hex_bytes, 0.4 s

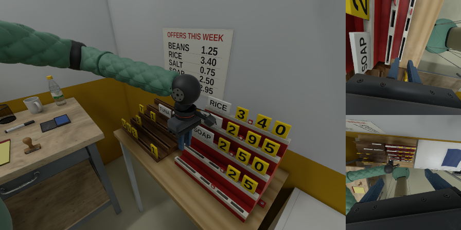R 211 -203 403, 0 100 0, 86 0 -51, 110. L 31 380 412, 0 100 0, -75 0 -66, 22. Camera 474, -1 53 85, 100 3 0

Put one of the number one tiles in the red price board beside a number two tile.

8027F57FF8008007FF0003AE9559128008007FFCCC
